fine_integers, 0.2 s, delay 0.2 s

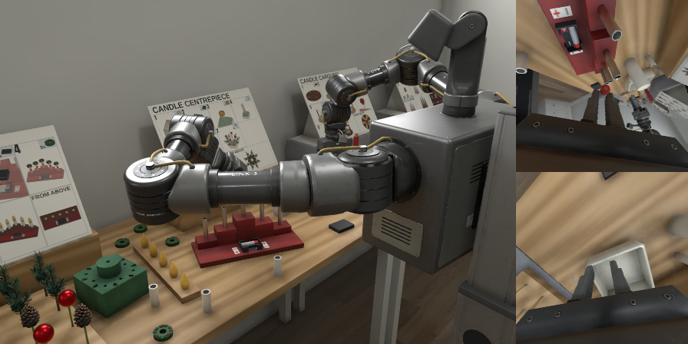R 558 -180 891, 0 1 -100, 28 96 1, 30. L 479 219 951, -1 -70 -72, 79 -45 43, 13. Base. Camera -416 854 1432, 75 -55 -36, -60 -80 -2
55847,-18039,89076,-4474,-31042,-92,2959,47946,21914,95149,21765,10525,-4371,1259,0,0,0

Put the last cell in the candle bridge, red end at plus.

55871,-18036,89119,-4475,-31052,-84,2959,44978,24463,87131,20317,13672,-6742,0,6,1,-2
